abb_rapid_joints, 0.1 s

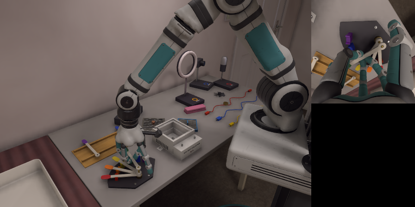R joints -28 30 113 0 37 -28, 490 232 54, 1 0 -100, 55 84 0, 7, tips 0 -12 145, 90 -29 145, 6 9 146, -7 9 146, -89 -29 145. Torso joints 608. Base. Camera 119 756 611, 41 -79 -46, -89 -46 0
MoveAbsJ [-28.4,29.5,112.9,-0.2,37.1,-28.4], vmax, fine, tool0;
g_MoveTo 7.4;
Set_thumb [0.0,-12.3,145.3];
Set_index [89.6,-28.9,145.2];
Set_middle [6.5,9.4,145.8];
Set_ring [-6.6,9.3,145.9];
Set_little [-89.2,-29.4,145.3];
Set_torso [608.2];
Set_base [0.0,0.0,0.0];

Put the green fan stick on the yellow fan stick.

MoveAbsJ [-28.3,30.0,113.0,-0.1,36.3,-28.5], vmax, fine, tool0;
g_MoveTo 0.0;
Set_thumb [0.0,1.6,136.4];
Set_index [89.2,-28.7,145.4];
Set_middle [-0.6,-0.7,138.8];
Set_ring [-1.0,-1.0,139.4];
Set_little [-89.9,-29.7,144.9];
